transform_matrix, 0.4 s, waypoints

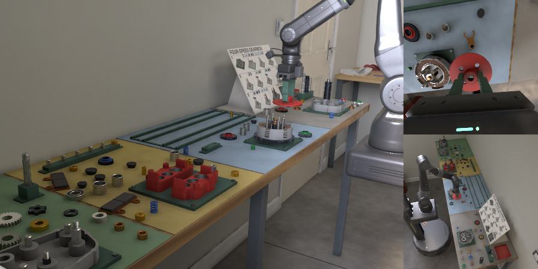R 425 14 983, 0 -1 -100, -5 -100 1, 33. Base. Camera -154 1511 1283, 51 -81 -27, -84 -54 3
matrix: 0.999 -0.046 -0.004 0.425 -0.046 -0.999 -0.006 0.014 -0.004 0.006 -1.000 0.983; gripper: 0.033
base: 0.000 0.000 0.000

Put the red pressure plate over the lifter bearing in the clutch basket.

matrix: 0.993 -0.121 -0.004 0.408 -0.121 -0.993 -0.002 0.150 -0.004 0.002 -1.000 0.980; gripper: 0.000
